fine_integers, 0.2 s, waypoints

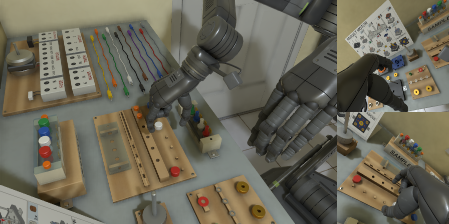R 593 -220 74, 3 -1 -100, 98 -20 4, 40, tips 15 9 124, 15 84 125, 6 44 74, -10 41 65, -22 39 59. L 531 12 240, 0 0 -100, -100 0 0, 96, tips 15 12 123, 21 -106 124, 4 -106 125, -13 -107 122, -28 -104 102. Camera 825 158 517, -39 -63 -67, -86 51 2
59349,-21968,7367,24144,19658,346,4007,1540,908,12410,1527,8445,12544,610,4386,7357,-1014,4080,6540,-2157,3925,5921,53111,1169,24015,-22213,22212,47,9600,1503,1197,12309,2112,-10564,12424,395,-10618,12530,-1257,-10691,12154,-2816,-10437,10222

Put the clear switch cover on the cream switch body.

68630,-25644,5581,24155,19164,674,4036,1543,1004,12412,1532,8470,12542,611,4389,7449,-1021,4063,6508,-2141,3934,5952,53056,1187,24017,-22211,22219,25,9600,1503,1197,12309,2112,-10564,12424,395,-10618,12530,-1257,-10691,12154,-2816,-10437,10222
